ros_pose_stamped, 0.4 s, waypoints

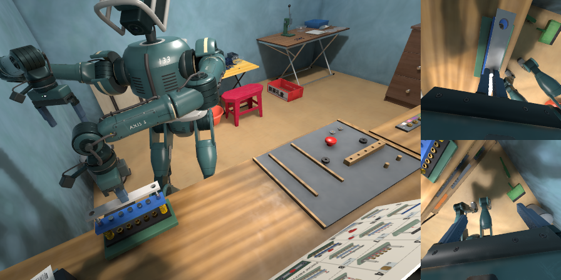R 330 -255 310, 0 0 -100, 0 -100 0, 110. L 536 -22 171, 0 0 -100, -86 -51 0, 9. Base. Camera 887 312 623, -79 -13 -60, -7 99 -13
right_pose: {position: {x: 0.3295, y: -0.2547, z: 0.3101}, orientation: {x: 1.000, y: 0.000, z: 0.000, w: 0.000}}
right_gripper: {position: 0.1100}
left_pose: {position: {x: 0.5358, y: -0.0217, z: 0.1715}, orientation: {x: 0.869, y: -0.494, z: -0.002, w: 0.001}}
left_gripper: {position: 0.0091}
base: {forward: 0.0000, left: 0.0000, turn_left: 0.000}

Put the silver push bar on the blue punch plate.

right_pose: {position: {x: 0.3293, y: -0.2547, z: 0.3100}, orientation: {x: 1.000, y: 0.000, z: 0.000, w: 0.000}}
left_pose: {position: {x: 0.5358, y: -0.0217, z: 0.1685}, orientation: {x: 0.869, y: -0.494, z: -0.002, w: 0.001}}
left_gripper: {position: 0.0000}
base: {forward: 0.0001, left: 0.0003, turn_left: 0.000}
